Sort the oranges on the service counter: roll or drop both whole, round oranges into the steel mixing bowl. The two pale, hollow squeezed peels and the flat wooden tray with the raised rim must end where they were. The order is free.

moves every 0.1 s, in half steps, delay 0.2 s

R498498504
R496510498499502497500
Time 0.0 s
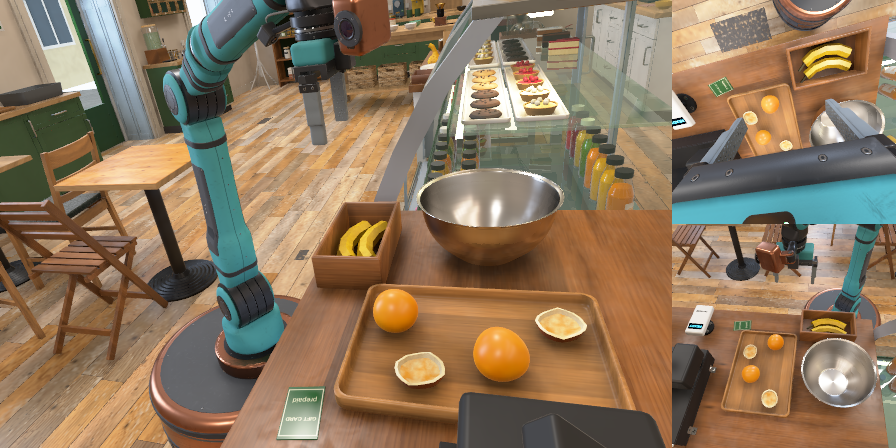C527 R495549423500600500527500596110

R495530493496504494495
R495560482494506486500
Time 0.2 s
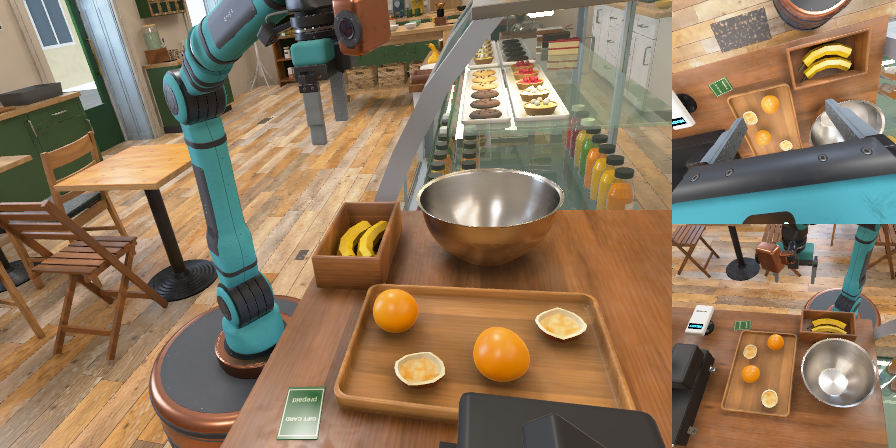C527 R495549423500600500527500596110

R498586472489510477495
R504606464485514471500
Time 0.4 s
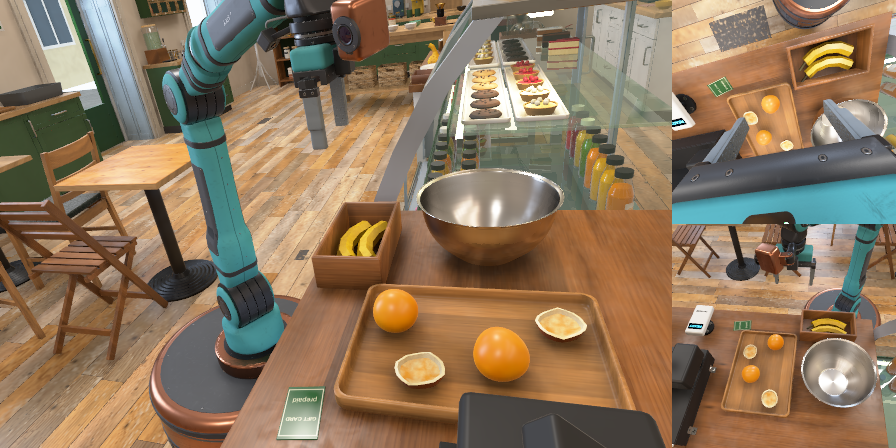C527 R495551422502600500528500596105

R509616460484518465495
R514618458481520462500
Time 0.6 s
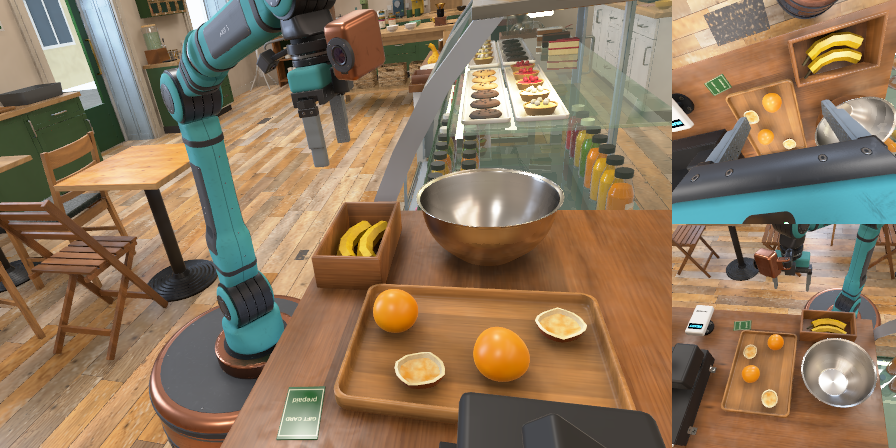C527 R494556420506600498530500595100

R517616457480520459495
R519616456480520459500
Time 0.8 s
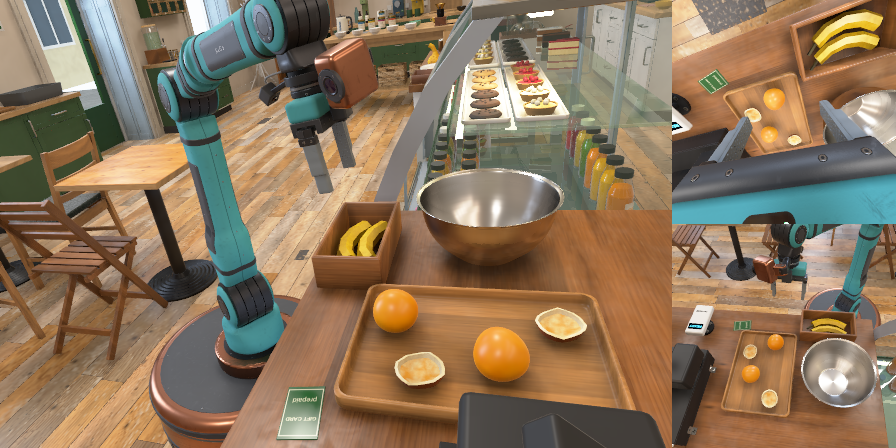C527 R495568416517598492535501594095

R523618458480520459500
R525614459481518462500
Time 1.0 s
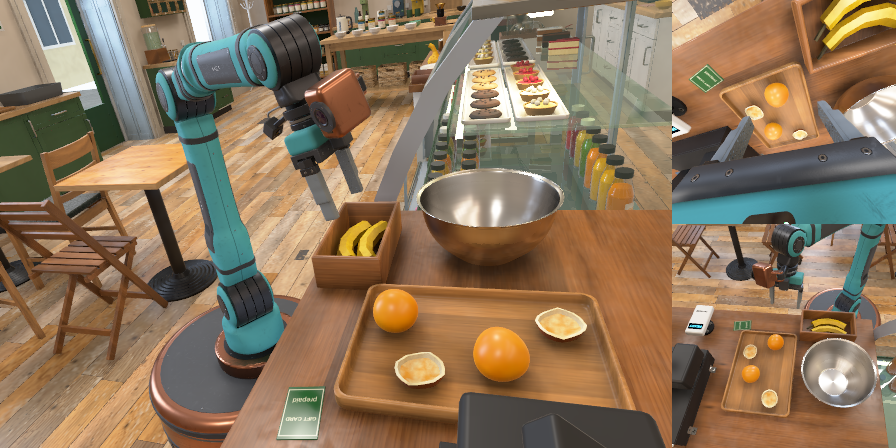C527 R497577412527595486541502591090

R525606463484516465500
R521590470486512473500
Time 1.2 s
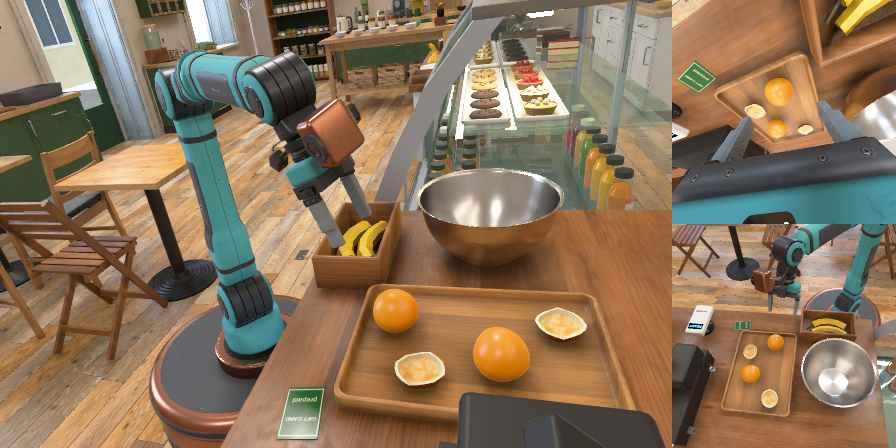C527 R499587409536591480546502589090

R520572477490510479500
R513548486
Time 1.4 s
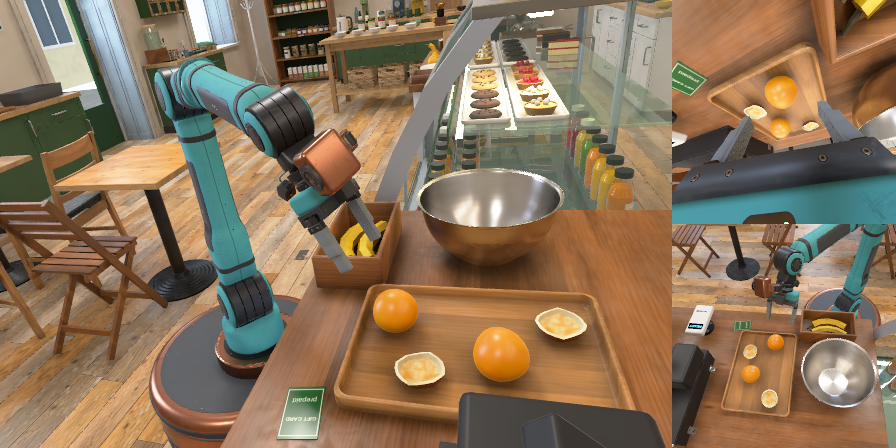C527 R501596405543587475550501587090

R508526493
hold
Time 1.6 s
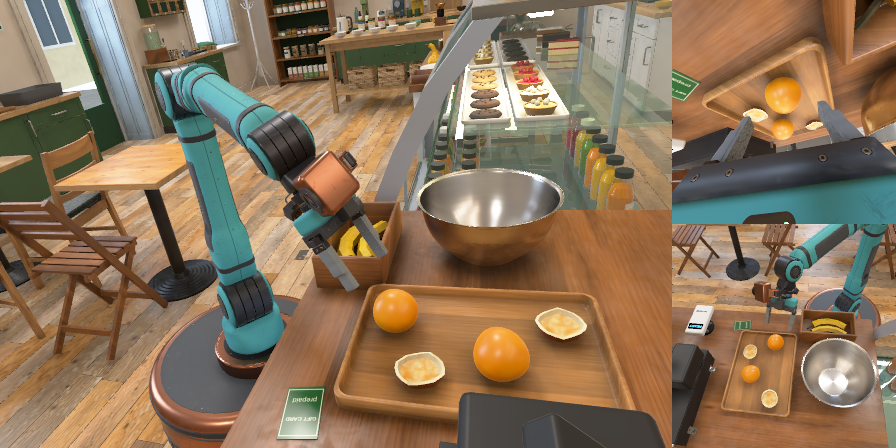C527 R503602403547583471552500586090

hold
hold
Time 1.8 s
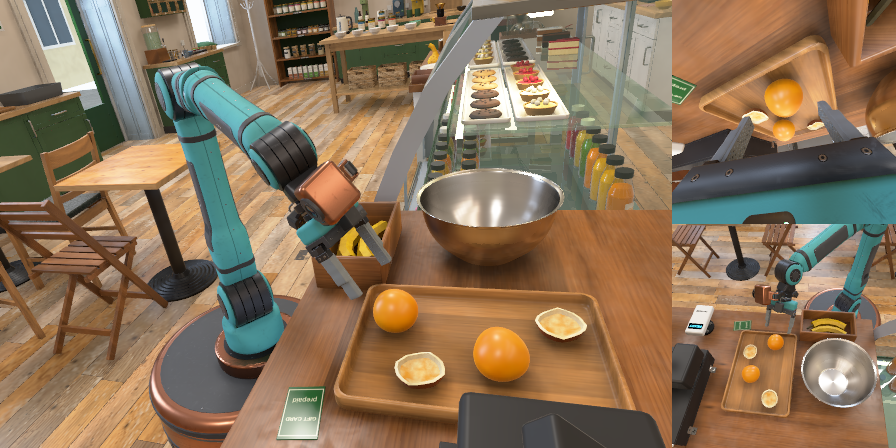C527 R503604403548583470553500585090

R498498504
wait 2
R497496505
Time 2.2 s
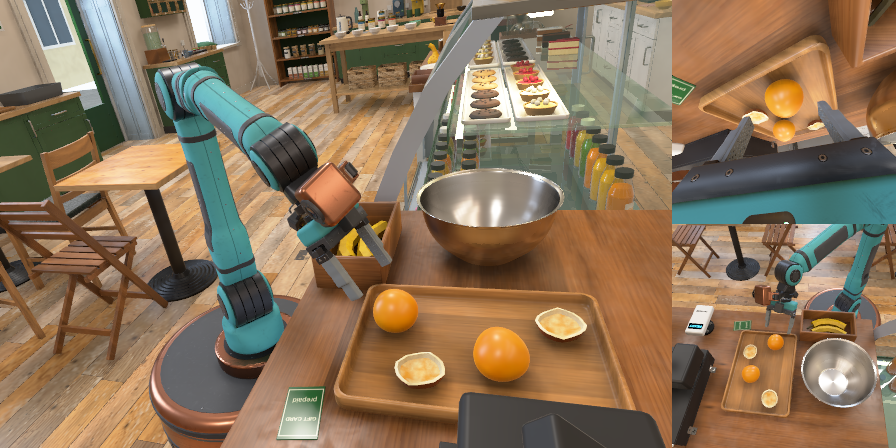C527 R503604403548582470553500585090

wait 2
R510514498
R521534488501500498495
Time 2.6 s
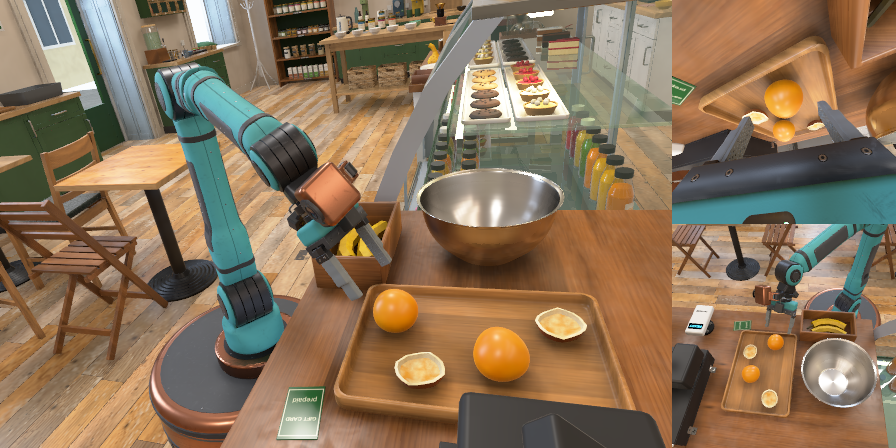C527 R503604403548582470553500585090

R534554481
R541564476499502497495
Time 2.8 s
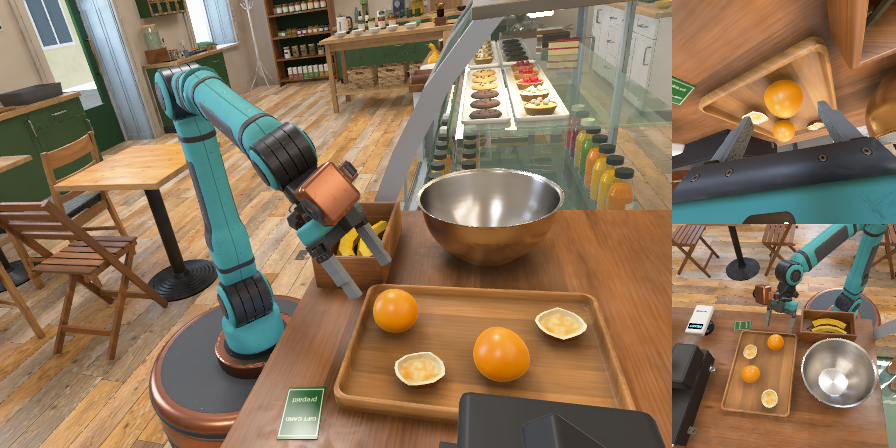C527 R503604403548582470553500585090

R537562478
R533552483
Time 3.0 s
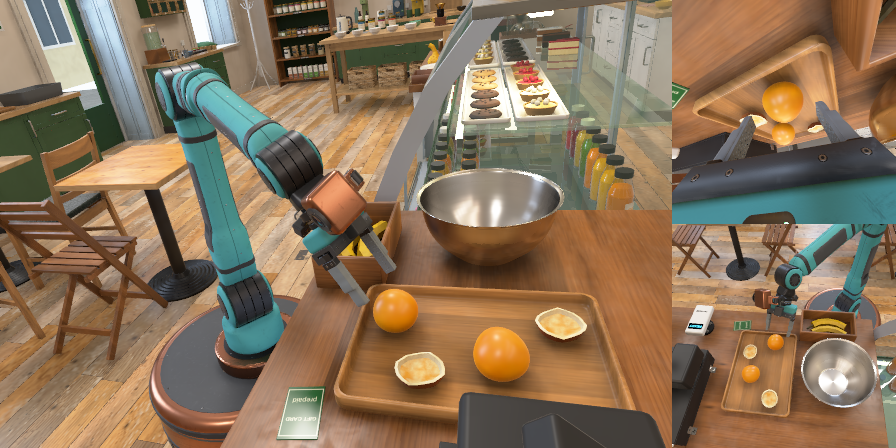C527 R506608402548582470553500585085

R524540487500500500500
R515524492
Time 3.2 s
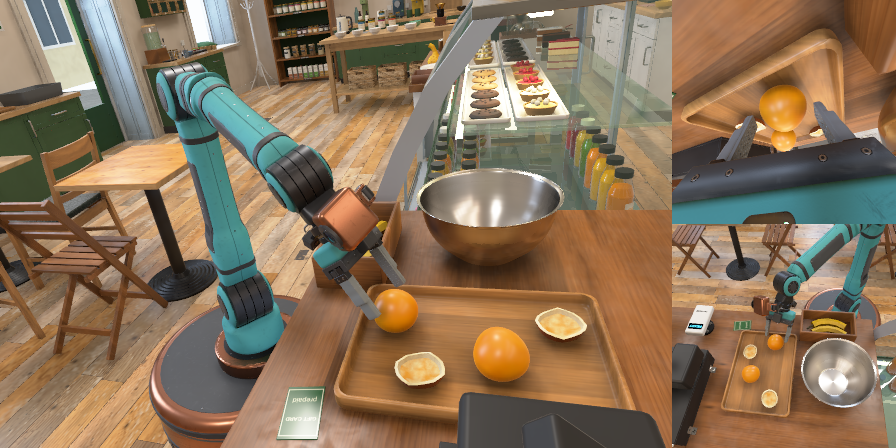C527 R509614399548582470553500585080

R508512497
R503504499
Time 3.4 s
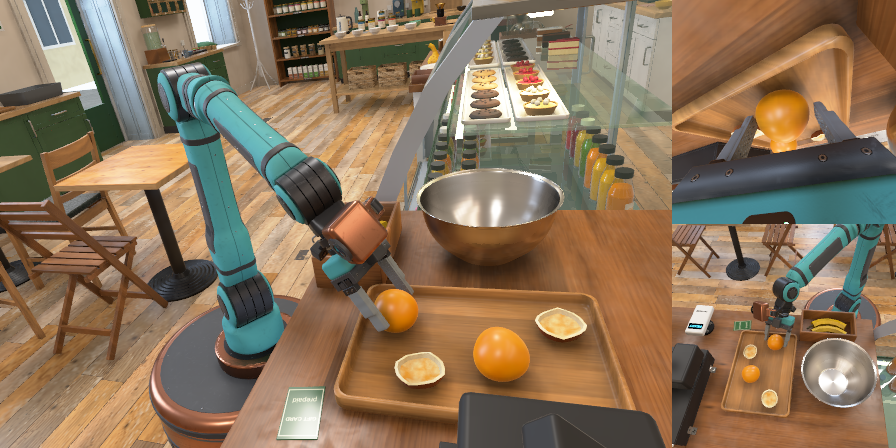C527 R512618398549582470553500585080

hold
R499498502500500500495
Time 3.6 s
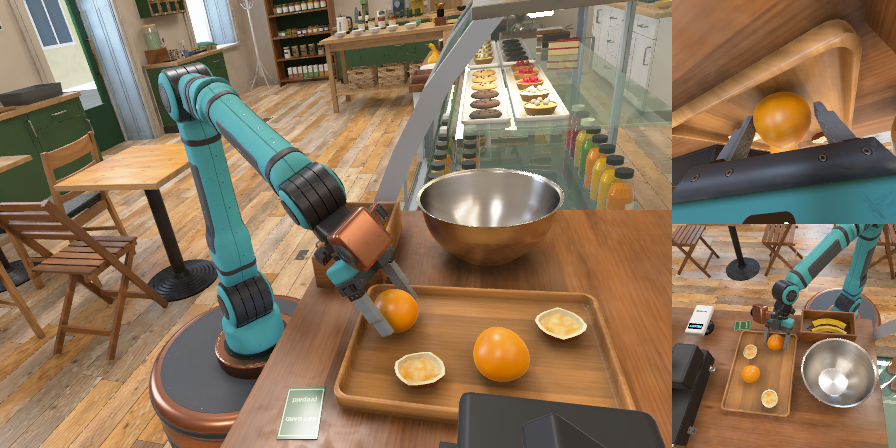C527 R513619397548582470553500585080

hold
R499498502500500500495
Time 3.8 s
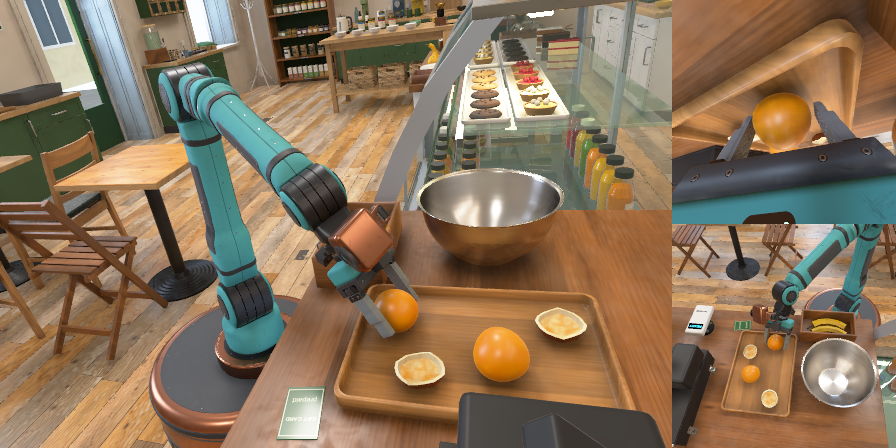C527 R513620397548582470553500585080

hold
R499498502498500499495
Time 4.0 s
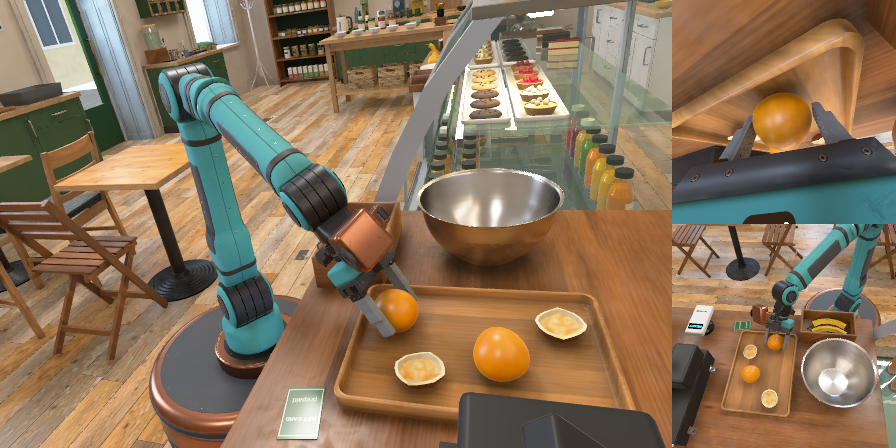C527 R513620397548582470553500585075

hold
hold
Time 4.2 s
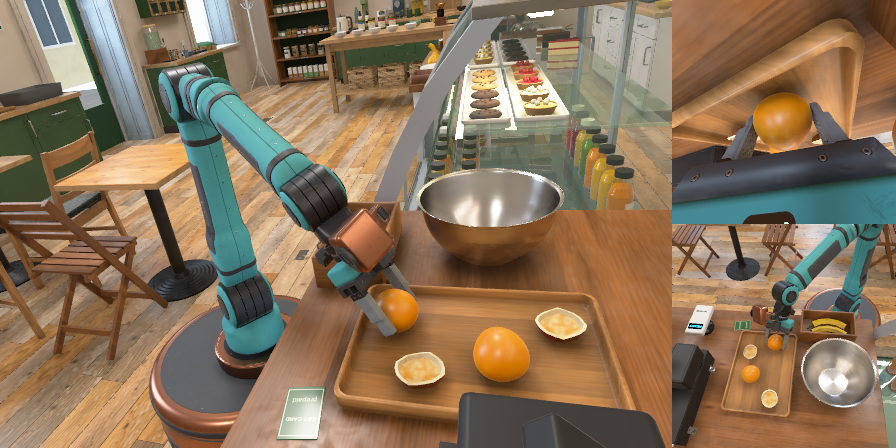C527 R513620397548582470553500585070

R499496502500500500495
hold
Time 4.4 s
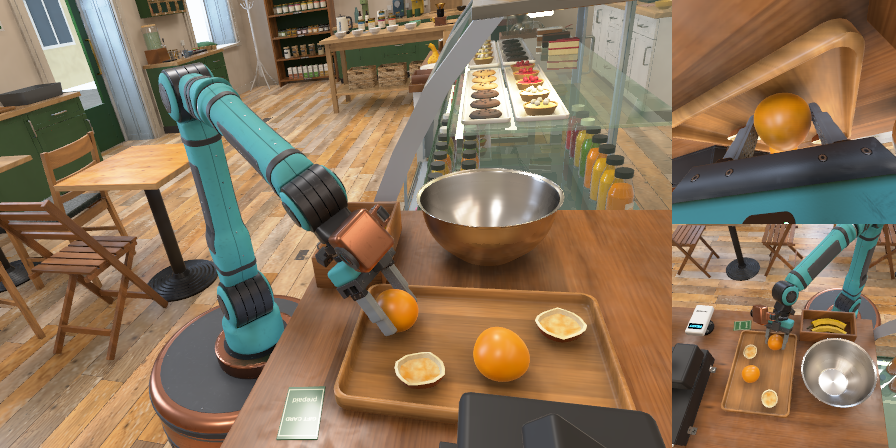C527 R513620397549582470553500585068

hold
R498496504500500500505
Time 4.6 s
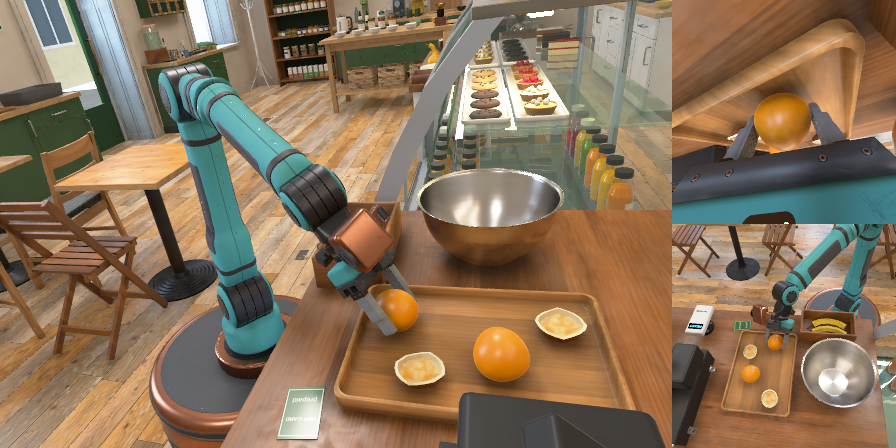C527 R513620397549582470553500585067

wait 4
R497496501
hold
hold
R498478504
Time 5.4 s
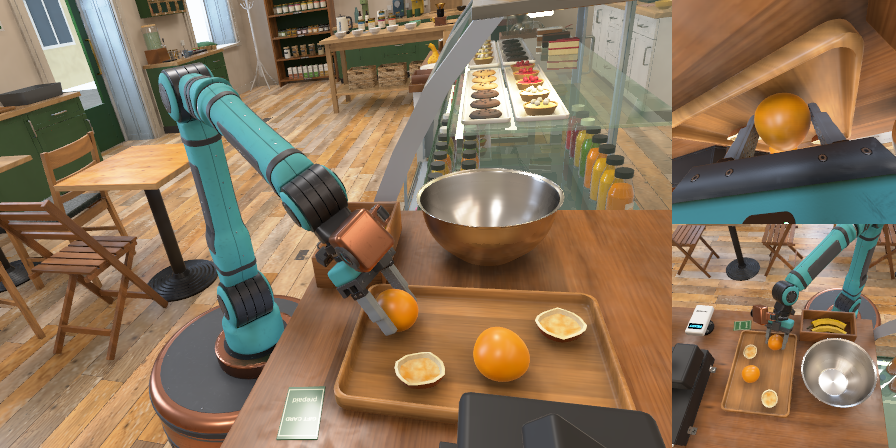C527 R513620397548582470553500585066

R499458506
R502428514
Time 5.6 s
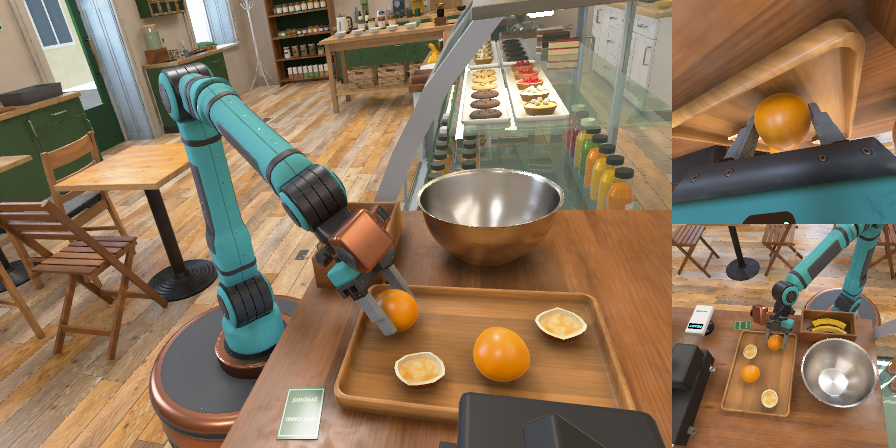C527 R513620397548582470553500585066

R506406525
R516390539501500503500
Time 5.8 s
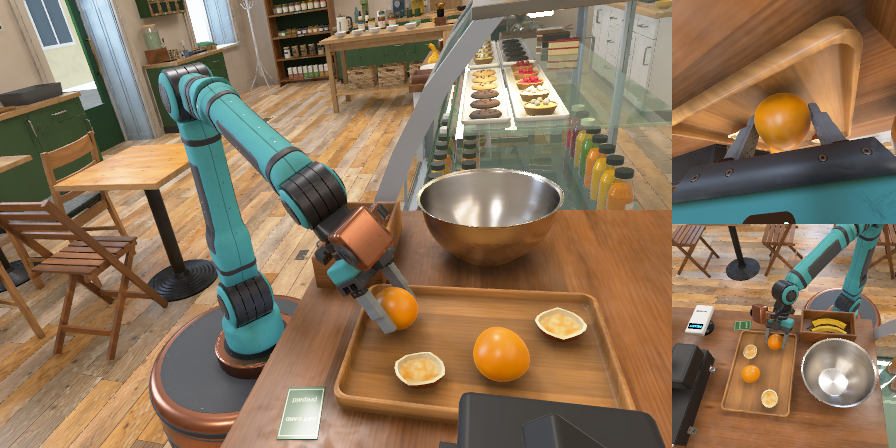C527 R513618397548582470553500585066

R529382554504498506500
R543386570506496510500
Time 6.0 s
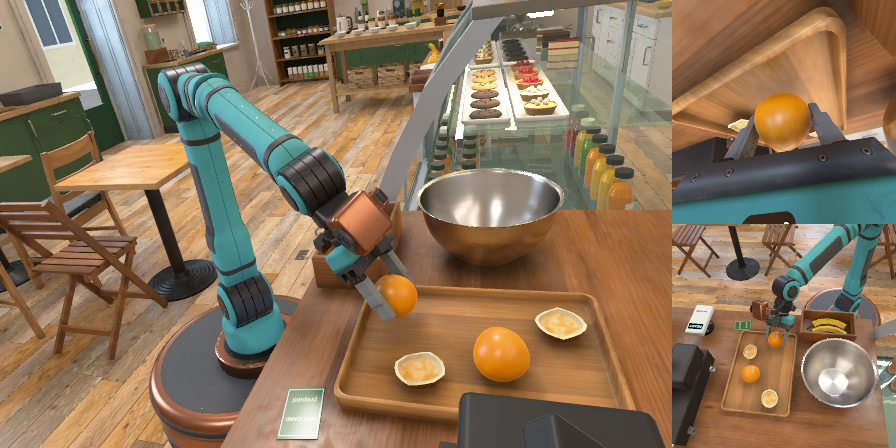C527 R513611399548582470553500585066

R553396582509496513500
R563412594511494519500
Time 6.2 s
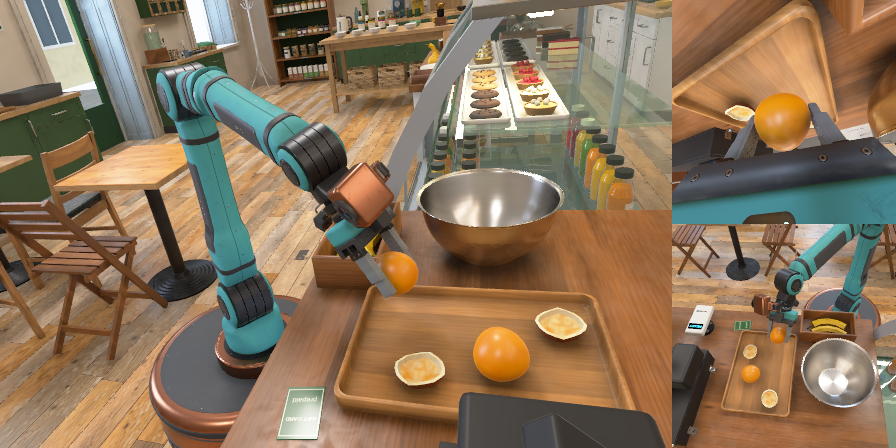C527 R515603402547583470553500585066

R570426602513494520500
R579444608512494521500
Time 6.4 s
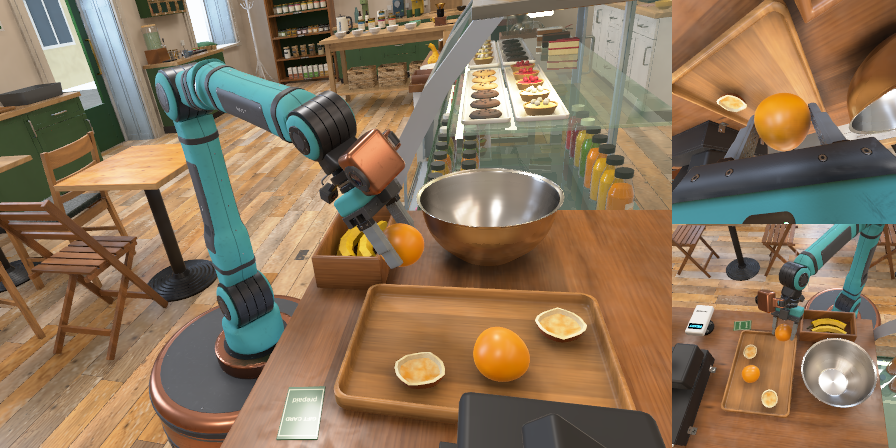C527 R519594408545585473552500585066

R581462611512494521500
R585482613513494520500
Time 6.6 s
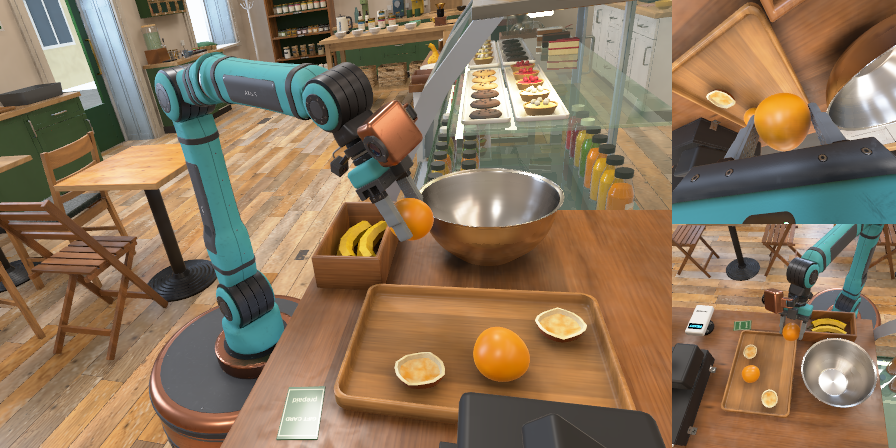C527 R524588416540588476551501586066

R586502611513494520500
R581524602512494517500
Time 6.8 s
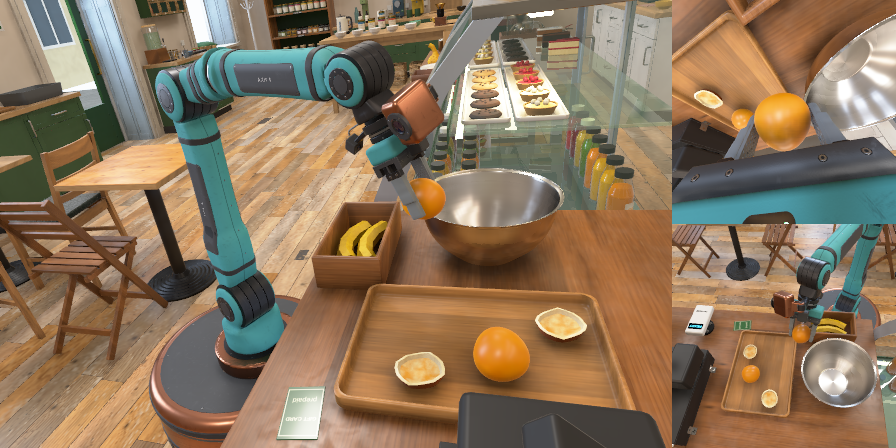C527 R531584424535591479550501587066

R571538591511496514500
R555546574508496511500
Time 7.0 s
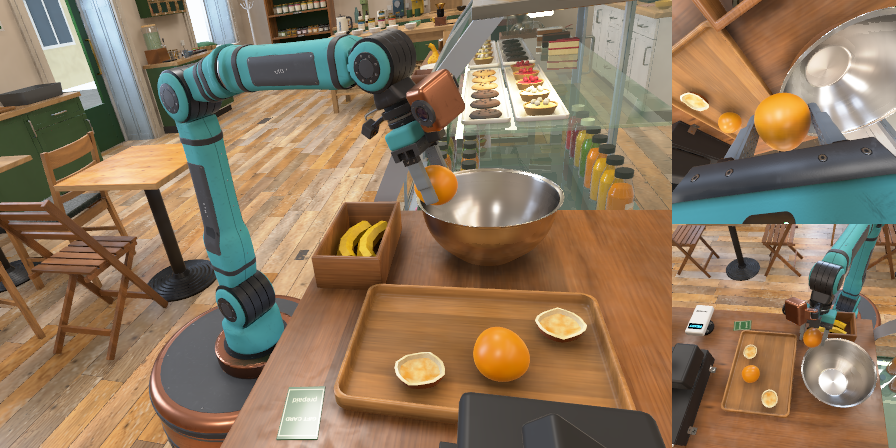C527 R536583431531593482548501587066

R542544554
R523530534
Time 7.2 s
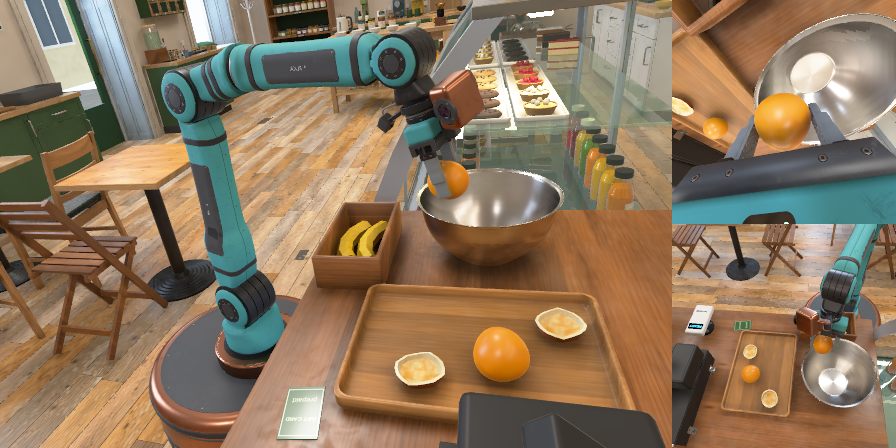C527 R544586440526595485547501588066

hold
hold
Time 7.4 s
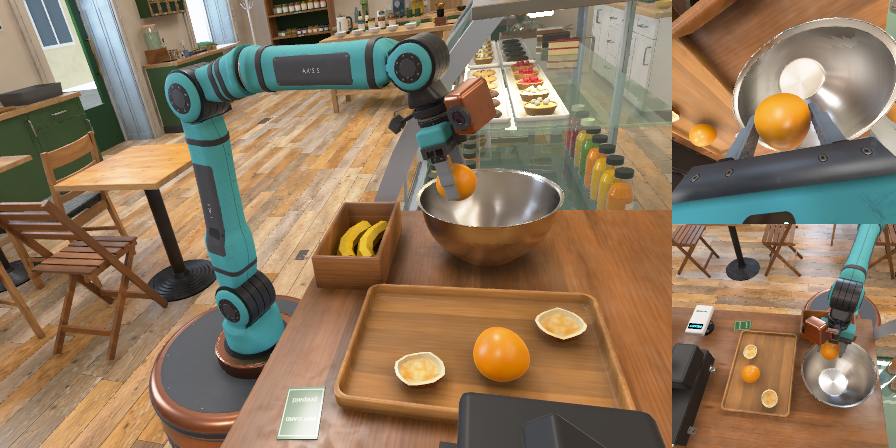C527 R548590445524596487546500589066

hold
hold
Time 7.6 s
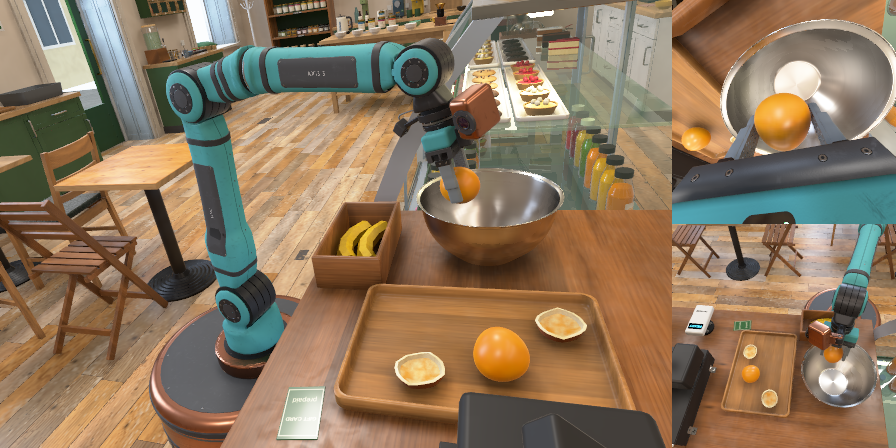C527 R549592447523596488546500589066

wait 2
R500498500
hold
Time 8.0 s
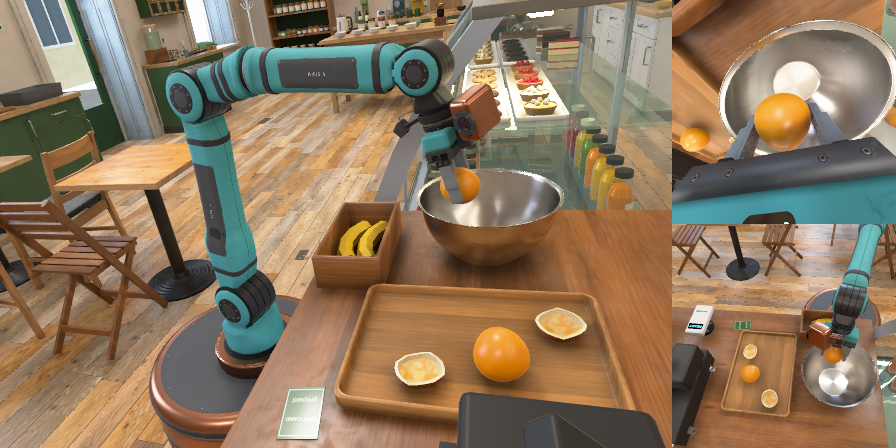C527 R549593447523596488546500589066

hold
R504514506
R509532513
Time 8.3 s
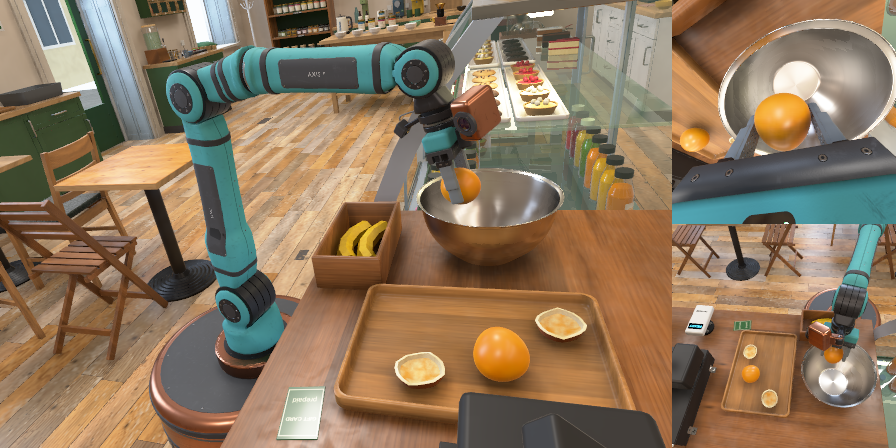C527 R549593447523596488546500589066

R514558520
R517572524
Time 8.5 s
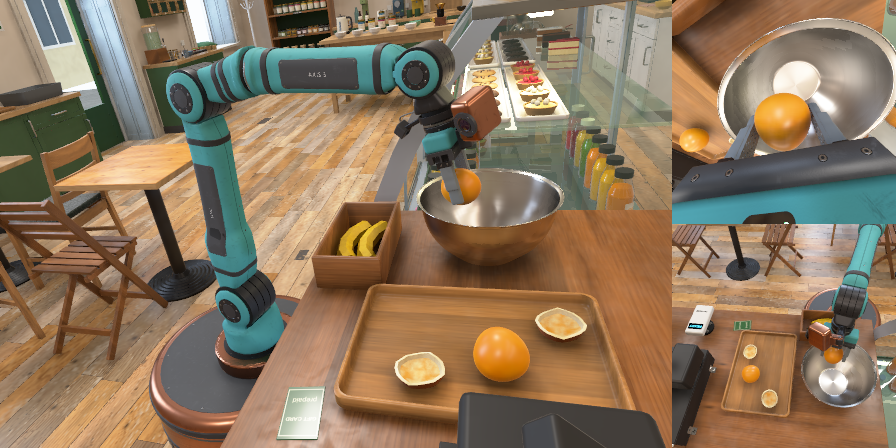C527 R550594447524596488546500589066

R517580524
R514578520502500501500
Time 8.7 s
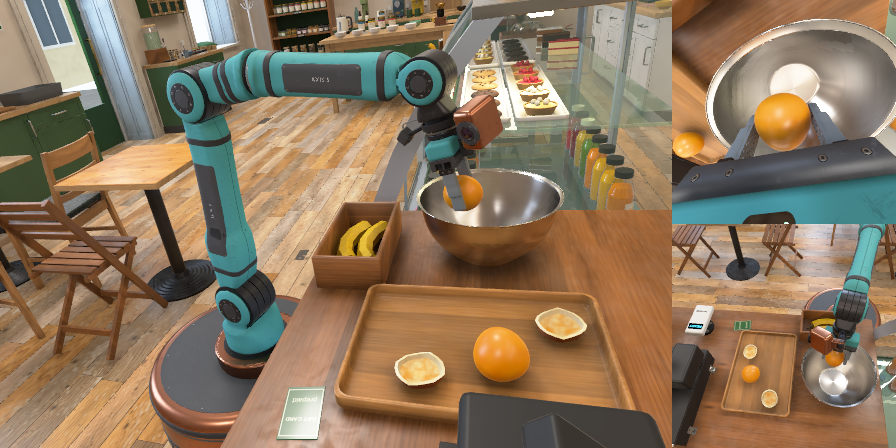C527 R551599449523596488546500589066

R512570517
R509560513
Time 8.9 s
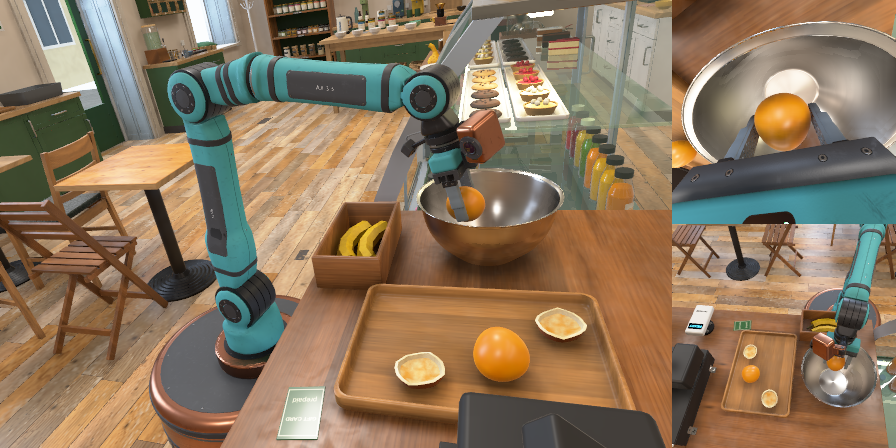C527 R553605451523596488546500589066

R504542511
R501528507500500500524
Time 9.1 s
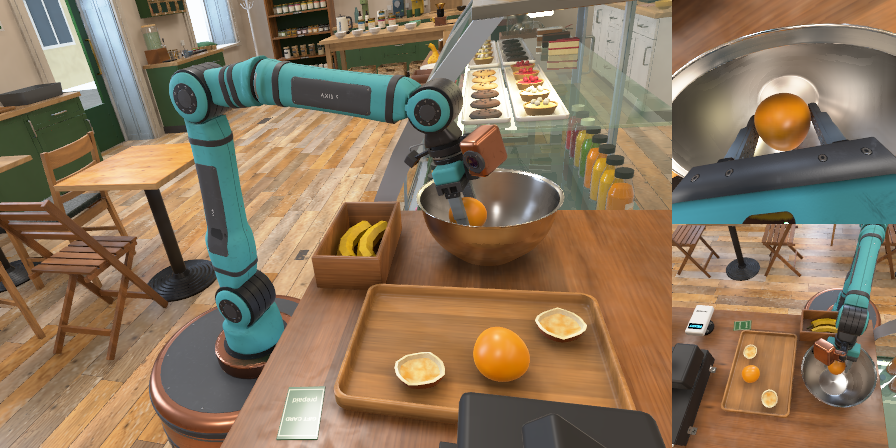C527 R554611452523597488546500589066

R498514504
hold
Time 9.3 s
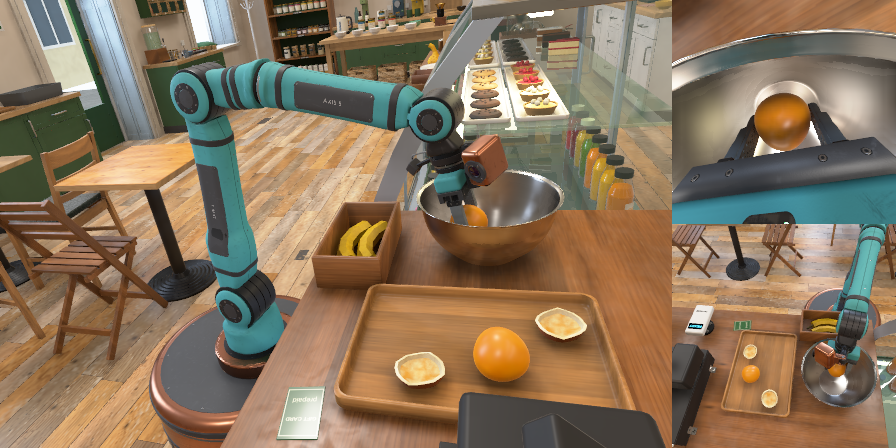C527 R554615452523597489546500589066

R499502502
hold
